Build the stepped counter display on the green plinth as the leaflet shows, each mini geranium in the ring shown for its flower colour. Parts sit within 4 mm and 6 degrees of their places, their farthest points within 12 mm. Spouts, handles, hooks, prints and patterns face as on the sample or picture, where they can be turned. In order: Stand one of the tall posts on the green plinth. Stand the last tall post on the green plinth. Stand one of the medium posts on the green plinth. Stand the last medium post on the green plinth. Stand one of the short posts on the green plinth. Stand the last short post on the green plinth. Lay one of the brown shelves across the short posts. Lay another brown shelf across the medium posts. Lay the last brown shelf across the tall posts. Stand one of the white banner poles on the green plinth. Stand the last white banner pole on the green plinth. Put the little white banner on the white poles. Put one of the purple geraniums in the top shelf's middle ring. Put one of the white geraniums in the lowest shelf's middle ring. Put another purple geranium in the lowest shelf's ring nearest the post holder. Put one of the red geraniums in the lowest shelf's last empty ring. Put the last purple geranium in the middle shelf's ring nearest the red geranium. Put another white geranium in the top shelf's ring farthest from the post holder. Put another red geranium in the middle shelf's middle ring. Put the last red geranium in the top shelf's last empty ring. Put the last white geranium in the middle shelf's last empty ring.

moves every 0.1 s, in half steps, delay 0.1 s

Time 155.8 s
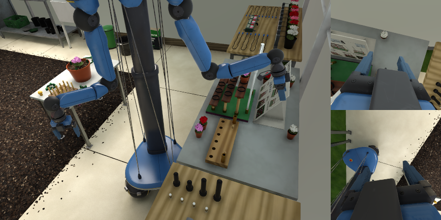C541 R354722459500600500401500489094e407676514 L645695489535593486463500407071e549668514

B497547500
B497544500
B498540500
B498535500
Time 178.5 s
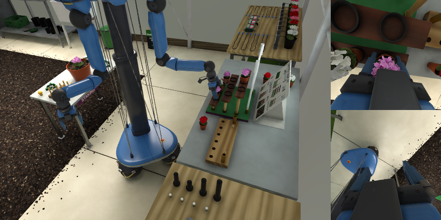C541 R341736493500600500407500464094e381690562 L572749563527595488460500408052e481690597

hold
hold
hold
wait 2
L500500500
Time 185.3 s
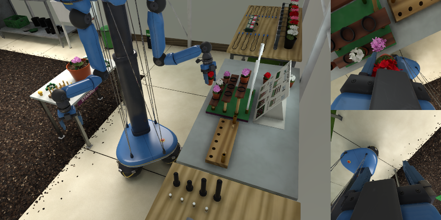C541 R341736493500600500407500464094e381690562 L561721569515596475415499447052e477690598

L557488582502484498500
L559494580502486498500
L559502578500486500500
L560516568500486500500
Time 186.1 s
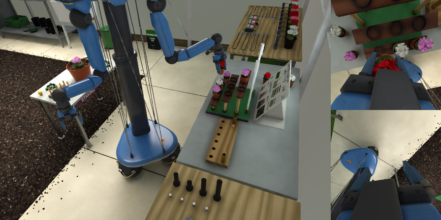C541 R341736493500600500407500464094e381690561 L585724599520596479429499430052e497688600

L515588513502488500500
L508576507502490500500
L504554500500492498500
L500530500
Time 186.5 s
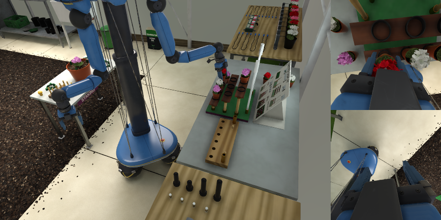C541 R341736493500600500407500464094e381690561 L590741603522596481436499423052e498688600

L498510500500498500500
hold
hold
L500512500
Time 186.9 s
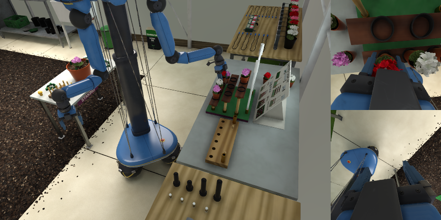C541 R341736493500600500407500464094e381690562 L590745603523596481438500422052e497688600

L500522500
L500524500
L500520500
hold
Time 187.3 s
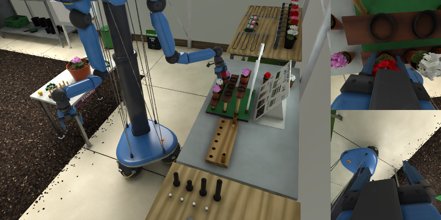C541 R341736493500600500407500464094e381690562 L590748603523596481437500422052e497688600

L500504500
hold
hold
L500502500500500500516
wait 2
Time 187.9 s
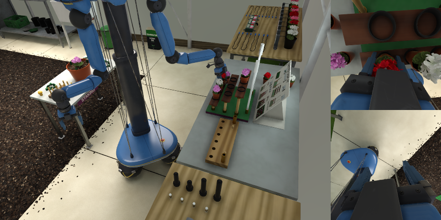C541 R341736493500600500407500464094e381690562 L590749603523596481437500422052e497688600

hold
hold
hold
L500500500
L500480500
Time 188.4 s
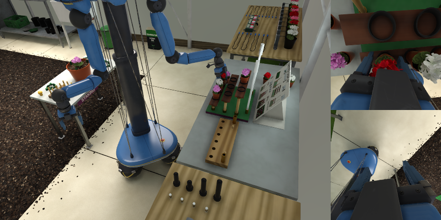C541 R341736493500600500407500464094e381690562 L590749603523596481437500422068e497688600

L500458500
L500438500
L500424502500500500504
L503422508498498498500
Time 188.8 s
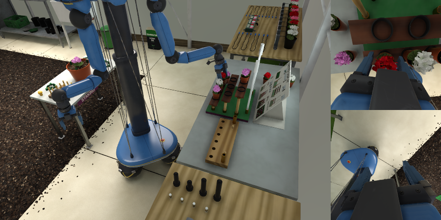C541 R341736493500600500407500464094e381690562 L590740603523596481438500422068e497688600

L511432517498496498500
L521450541496492496500
L532468564494488494500
L537498575494488494500
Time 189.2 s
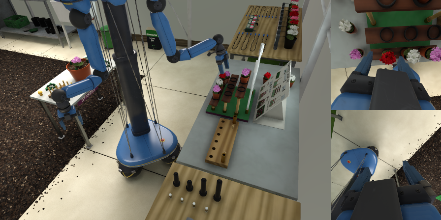C541 R341736493500600500407500464094e381690562 L592725607526595481440500420072e500687602

L541524577495488492500
L541548575495486490500
L539566571495484490500
L536578563495484490500
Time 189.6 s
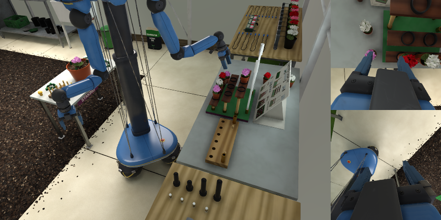C541 R341736493500600500407500464094e381690562 L601729624534592479449499414072e507685608

L531578550497486490500
L520568531499488492500
L509550517498492494500
L504528506500496496500
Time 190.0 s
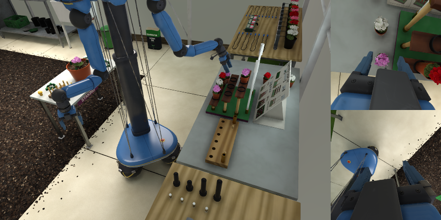C541 R341736493500600500407500464094e381690561 L607744635542589480458499409072e511683612

hold
hold
hold
L500520500
